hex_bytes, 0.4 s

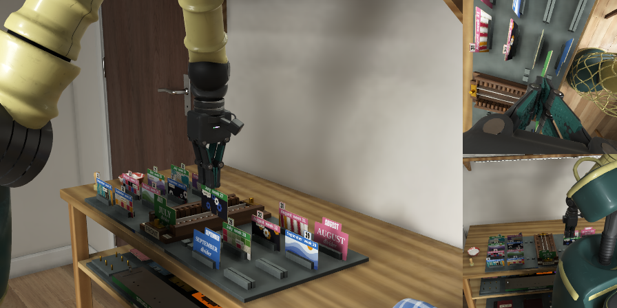R -55 374 1325, -3 100 4, -83 0 -56, 0. Camera 541, 0 24 97, 100 2 0

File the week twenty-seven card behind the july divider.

3678BE8CC80F7927FEFFF
